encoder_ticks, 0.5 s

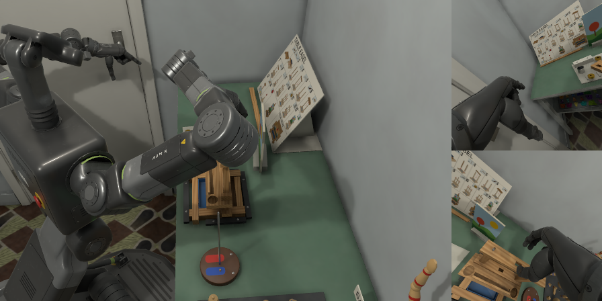R joints 143 40 -114 122 -90 96 -68, 411 -200 324, 3 -3 -100, 77 -64 4, 45, tips 15 17 124, 24 76 125, 6 77 125, -10 41 60, -22 40 54. L joints 71 98 -68 119 89 -33 8, 438 391 209, 28 -14 -95, -91 26 -31, 71, tips 15 12 123, 15 -105 124, 6 -43 74, -10 -40 66, -21 -39 60. Torso joints 276. Base. Camera -154 -791 1021, 49 51 -71, 72 -69 0
3673,2508,750,3439,1026,3138,1270,45,15,17,124,24,76,125,6,77,125,-10,41,60,-22,40,54,2852,3163,1270,3401,3062,1674,2138,71,15,12,123,15,-105,124,6,-43,74,-10,-40,66,-21,-39,60,276,0,0,2048

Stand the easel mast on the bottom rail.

3706,2756,750,3578,867,3028,1022,46,15,16,124,24,77,125,6,77,125,-10,40,65,-21,38,58,2850,3164,1269,3400,3057,1677,2140,71,15,11,124,15,-106,124,6,-44,75,-10,-40,66,-22,-39,59,276,0,0,2048
